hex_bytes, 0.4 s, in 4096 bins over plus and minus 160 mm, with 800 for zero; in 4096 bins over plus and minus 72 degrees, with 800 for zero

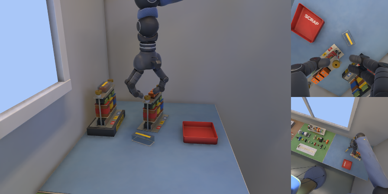R 4 300 867, -2 100 6, -91 1 -41, 48, tips 0 -36 158, 15 34 160, -15 34 160. Base. Camera 1322, 0 34 94, 100 1 0

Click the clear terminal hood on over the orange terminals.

95392E9218047E3632B02800800800800800800800800800800800800
